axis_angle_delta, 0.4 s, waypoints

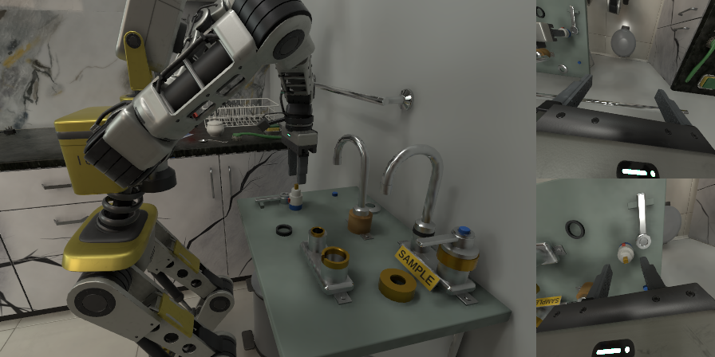R 384 -26 96, 0 0 -100, -16 99 0, 50. L 406 268 387, 0 0 -100, 0 100 0, 110. Base. Camera 212 -699 379, 13 91 -39, 99 -15 -1

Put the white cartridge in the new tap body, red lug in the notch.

right position: -0.1 0.0 -4.1; rotation: -0.47 0.52 -0.72 0.2
left position: 0.0 0.0 0.0
base: 0.0 0.0 0.0
